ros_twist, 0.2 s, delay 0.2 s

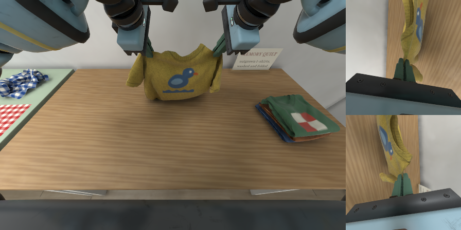R 588 -138 1067, 57 12 -81, 81 11 58, 3. L 584 72 1067, 57 -12 -81, -81 10 -58, 4. Base. Head 0 52. Camera 213 0 1226, 62 0 -79, 0 -100 0

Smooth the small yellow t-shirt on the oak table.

right_twist: {linear: {x: -0.081, y: 0.006, z: -0.065}, angular: {x: -0.04, y: 0.21, z: -0.05}}
right_gripper: {position: 0.005}
left_twist: {linear: {x: -0.079, y: 0.005, z: -0.065}, angular: {x: 0.04, y: 0.24, z: 0.00}}
left_gripper: {position: 0.000}
cmd_vel: {linear: {x: 0.000, y: 0.000}, angular: {z: 0.00}}
head: {pan: 0.00, tilt: 0.00}
